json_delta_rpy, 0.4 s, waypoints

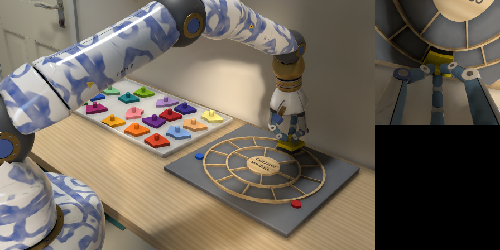R 737 -116 57, 25 -2 -97, 27 96 5, 9, tips 0 -13 146, 11 6 146, -10 6 146. Base. Camera -139 -548 543, 67 60 -44, 68 -74 3

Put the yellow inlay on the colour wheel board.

{"arm": {"position": {"x": -0.1, "y": -0.5, "z": -4.1}, "rotation": {"roll": 0.2, "pitch": 0.5, "yaw": 0.0}, "grip": 0.00, "thumb": {"thumb_x": 0.0, "thumb_y": 8.1, "thumb_z": -4.1}, "index": {"index_x": -9.2, "index_y": -6.8, "index_z": -5.1}, "middle": {"middle_x": 9.0, "middle_y": -6.0, "middle_z": -5.0}}, "base": {"forward": 0.0, "left": -0.2, "turn_left": 0.0}}
